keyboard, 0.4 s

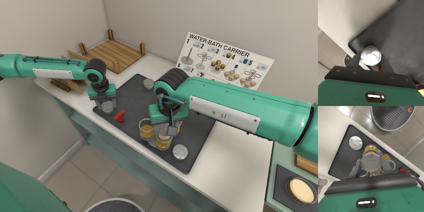R 49 469 277, 0 100 0, -98 0 -20, 58. L -217 582 464, 0 100 0, 98 0 19, 58. Base. Camera 628, 4 77 63, 100 -6 0

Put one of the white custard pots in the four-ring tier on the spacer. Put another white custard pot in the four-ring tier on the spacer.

R> d1 f25 x5 L> x5
